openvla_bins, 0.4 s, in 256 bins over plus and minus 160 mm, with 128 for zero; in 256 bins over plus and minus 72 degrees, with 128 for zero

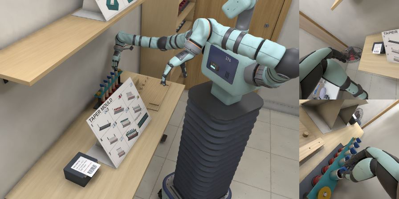R -227 -214 1729, -13 79 60, -33 53 -78, 2, tips 13 32 105, 20 46 105, 5 46 105. L 92 -78 952, -4 79 61, 86 -28 43, 81, tips 13 10 103, 18 -89 104, 3 -90 105. Base. Camera 1067, 5 -79 -61

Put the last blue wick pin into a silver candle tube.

128 135 133 128 128 128 0 128 128 128 128 128 128 128 128 128 128 128 128 128 128 128 255 128 128 128 128 128 128 128 128 128 128 128 128
